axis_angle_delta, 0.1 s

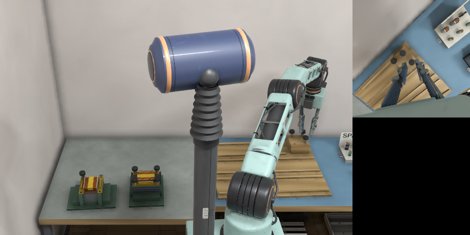R 647 -352 120, 9 -4 -100, -50 -87 -1, 28. Base. Camera -963 244 1170, 85 -4 -52, -6 -100 -1

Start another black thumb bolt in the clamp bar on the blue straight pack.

position: 0.1 0.0 -0.1; rotation: -0.79 0.16 -0.59 0.5
base: 0.0 0.0 0.0
